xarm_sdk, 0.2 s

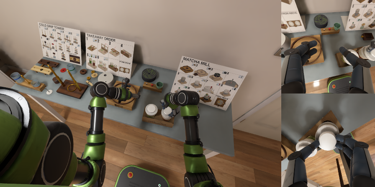R 511 -25 160, 0 0 -100, -50 -87 0, 40, tips 0 -30 145, 12 27 146, -12 26 146. L 539 201 240, 72 -19 -67, -26 -97 0, 58, tips 0 38 146, 12 -37 147, -12 -37 147. Base. Camera 101 22 910, 53 16 -83, 29 -96 0
right.set_servo_cartesian([510.7, -25.5, 160.4, 179.9, 0.1, -30.0])
right.set_gripper_position(267)
right.move_thumb(0.0, -30.3, 144.8)
right.move_index(11.5, 27.3, 145.8)
right.move_middle(-11.5, 25.6, 145.8)
left.set_servo_cartesian([538.8, 201.0, 240.2, 179.9, -48.0, -14.9])
left.set_gripper_position(391)
left.move_thumb(0.0, 38.3, 145.8)
left.move_index(11.5, -36.6, 146.8)
left.move_middle(-11.5, -37.1, 146.9)
base.move(0.0, 0.0, 0.0)

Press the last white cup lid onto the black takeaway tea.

right.set_servo_cartesian([517.4, -29.7, 139.7, 180.0, 0.0, -30.0])
right.set_gripper_position(172)
right.move_thumb(0.0, -18.8, 142.0)
right.move_index(11.5, 17.3, 143.3)
right.move_middle(-11.5, 15.7, 143.3)
left.set_servo_cartesian([538.6, 201.2, 240.3, 179.9, -48.0, -15.0])
left.set_gripper_position(389)
left.move_index(11.5, -36.5, 146.9)
left.move_middle(-11.5, -36.5, 146.4)
base.move(-0.2, -0.2, 0.0)
